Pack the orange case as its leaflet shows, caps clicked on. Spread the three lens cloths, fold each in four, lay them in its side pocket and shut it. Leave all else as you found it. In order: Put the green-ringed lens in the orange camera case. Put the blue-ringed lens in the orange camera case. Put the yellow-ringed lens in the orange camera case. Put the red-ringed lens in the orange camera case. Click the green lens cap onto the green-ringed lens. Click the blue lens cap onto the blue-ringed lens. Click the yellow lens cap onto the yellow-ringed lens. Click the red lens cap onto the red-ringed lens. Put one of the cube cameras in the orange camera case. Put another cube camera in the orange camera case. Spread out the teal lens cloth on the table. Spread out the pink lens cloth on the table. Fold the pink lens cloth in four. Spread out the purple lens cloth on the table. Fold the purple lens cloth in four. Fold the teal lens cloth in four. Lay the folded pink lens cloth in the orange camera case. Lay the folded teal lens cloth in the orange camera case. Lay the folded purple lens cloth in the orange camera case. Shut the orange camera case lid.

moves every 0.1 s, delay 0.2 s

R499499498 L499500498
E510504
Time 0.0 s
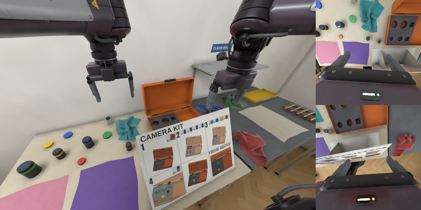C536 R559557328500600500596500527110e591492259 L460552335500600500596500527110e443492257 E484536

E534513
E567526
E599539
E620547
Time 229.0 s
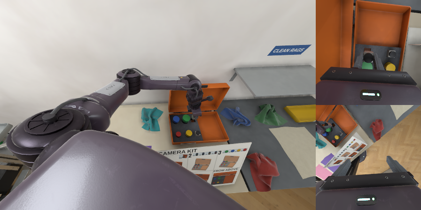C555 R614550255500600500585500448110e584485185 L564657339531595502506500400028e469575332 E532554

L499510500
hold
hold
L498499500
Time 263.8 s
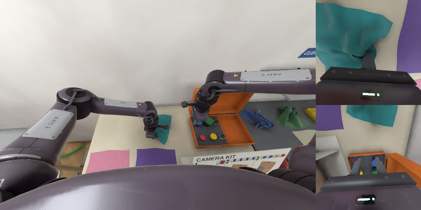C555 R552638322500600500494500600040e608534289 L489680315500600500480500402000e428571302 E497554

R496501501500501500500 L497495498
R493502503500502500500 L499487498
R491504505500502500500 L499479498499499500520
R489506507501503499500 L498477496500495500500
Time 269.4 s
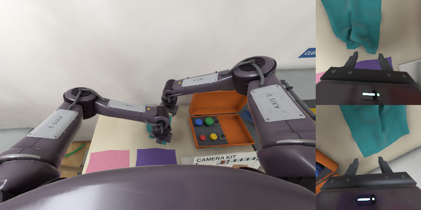C555 R517662348504598517408497539060e568549311 L505666303503599514596501472062e435572303 E497554

R495509502502485498500e497509500 L504514500501496500500
R496517503501490499500e491512501 L502518501
R497524504501495500500e490520500 L501518502
R499527504e493527498 L499517501
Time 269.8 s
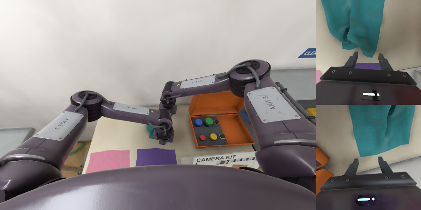C555 R515666349503598520401500517060e566553311 L508672304502599515598501480062e438576302 E497554

R500524503e494523497 L500514500
R500517501500500500500e493515498 L500509499
R499509501 L499505499
hold
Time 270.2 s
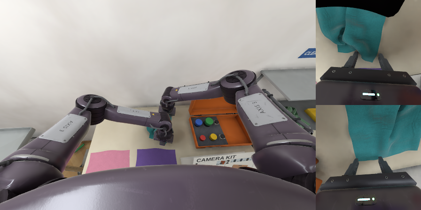C555 R515678351503598520401500514060e564563310 L508679305502599515598501480062e439579300 E497554

R500500499
hold
hold
L500500499
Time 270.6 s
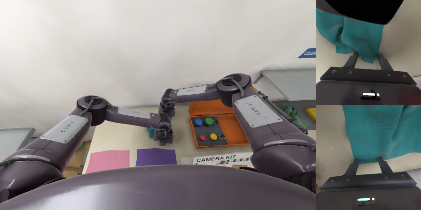C555 R515680351503598520401500514060e564563310 L508680305502599515598501480062e439579300 E497554

R500500499 L500501499
R500501500 L500501499
L500501500
L500502500
R499500499 L499502499
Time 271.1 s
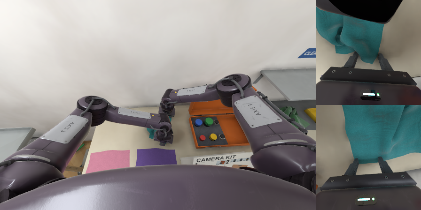C555 R515680352503598520401500514060e564564310 L508681305503599515598501480062e439579300 E497554

R499501499 L499502499
R500501499
R500501499500500500494 L499502499500500500494
hold
R500502499
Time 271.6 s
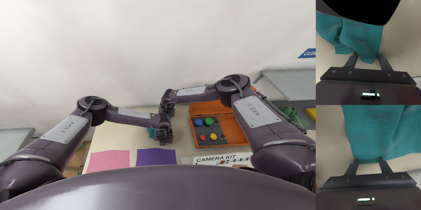C555 R515681352503598520401500514060e563564311 L508681305503599515598500480062e439579300 E497554

hold
hold
R500501499
R500501499500500500495 L499502499500500500492
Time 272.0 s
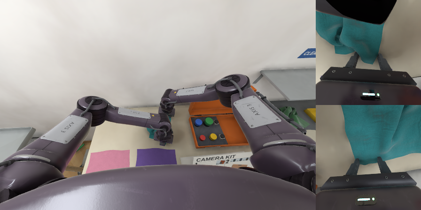C555 R515681352503598520401500514055e563564311 L508681305503599515598500480057e439579301 E497554

R500502499
hold
hold
R500501499500500501495 L499502500500500500495
hold
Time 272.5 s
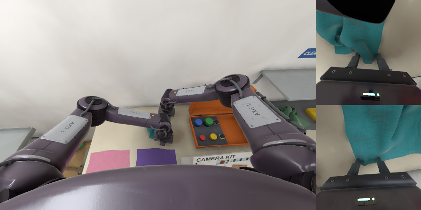C555 R515680352503598520401500514050e563564311 L508681305503599515598500480050e439579301 E497554

R500502499500500500500
hold
R500502499500500500495 L499503500500500500493
hold
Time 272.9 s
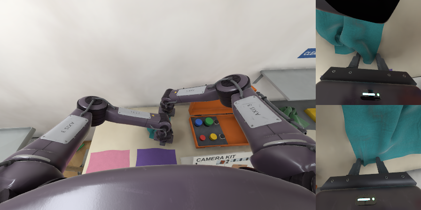C555 R515680352503598520401500514045e563564311 L508681305503599515598500480046e439579301 E497554

L499502499
hold
R500502499500500500494 L499502500500500500494
hold
hold
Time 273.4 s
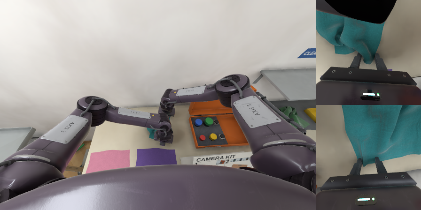C555 R515680352503598520401500514035e563564311 L508681305503599515598500480036e439579301 E497554

R501501499
R501501499500500501495 L499503500501500500494
R500502499
L499502499500500500490
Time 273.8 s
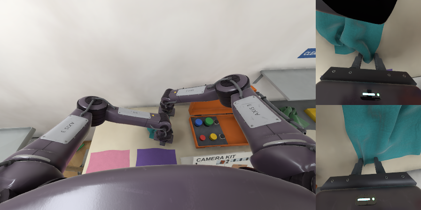C555 R515680352503598520401500514030e563564311 L508681305503599515598500480031e439579301 E497554

L499502499500500500490
R500502499500500500495 L499502500500500500504
R500499499 L500500500
hold
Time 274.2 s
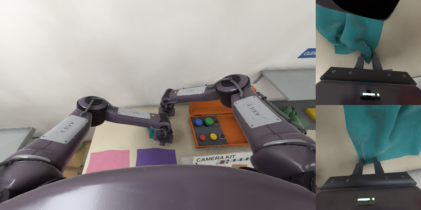C555 R515680352503598520401500514025e563564311 L508681305503599515598500480022e439580301 E497554

hold
L500500499
hold
L500500499500500500497
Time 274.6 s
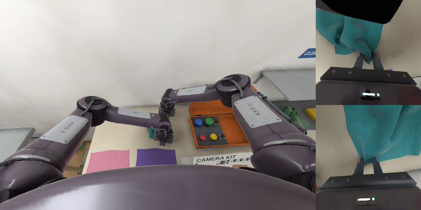C555 R515680352502598520401500514025e564564310 L508681305503599515598500480026e439579300 E497554

R499500499
R499501499 L500501499
R500501499 L500501499500500500496
L500502499500500500509
hold
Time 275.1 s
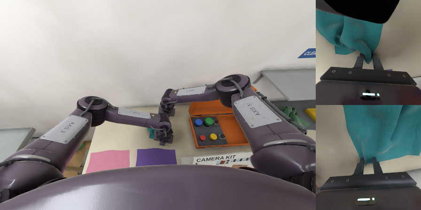C555 R515680352502598520401500514025e563564310 L508681305503599515598500480023e439580300 E497554

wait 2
R500502500500500500492 L499502499500500500495
hold
R500501499
L500501499500500500492
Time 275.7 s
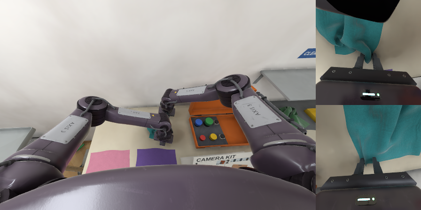C555 R515680353503598520401500514025e563564311 L508681306503599515598500480024e439580300 E497554

L500502499500500500490
hold
L499502499500500500507
hold
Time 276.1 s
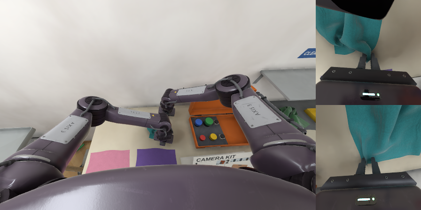C555 R515680352503598520401500514017e563564311 L508681305503599515598500480012e439580300 E497554

R500501499500500500503
hold
hold
hold
R500502499500500500495 L497502500500500500491
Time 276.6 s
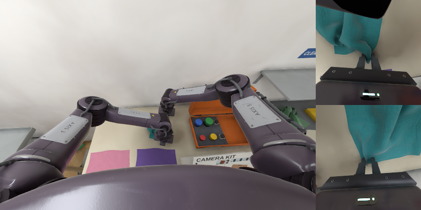C555 R515680352503598520401500514017e563564311 L508681305503599515598500480019e439580300 E497554

hold
R500501498
hold
hold
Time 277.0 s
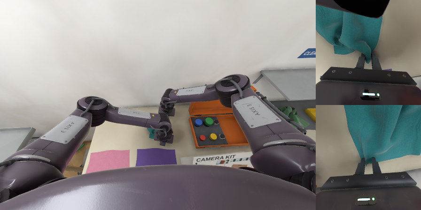C555 R515680353502598520401500514020e563564311 L508681305503599515598500480019e439580300 E497554

hold
R500502499500500500496 L500502500501500500495
hold
R500501499500500500495
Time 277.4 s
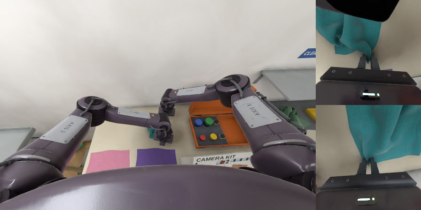C555 R515680352503598520401500514007e563564311 L508681305503599515598500480011e439580300 E497554

hold
hold
R500502499
hold
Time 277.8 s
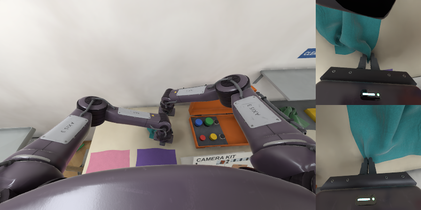C555 R515681353503598520401500514002e563564311 L508681306503599515598500480011e439580301 E497554

hold
R500500499501499502500 L500500499500499502500
R500499499502499504500 L500498499501499504500
R500495499502500504500 L500495499
R500491498502500502500 L500491499501500501500
R499487498503500500500 L499487499502500501500
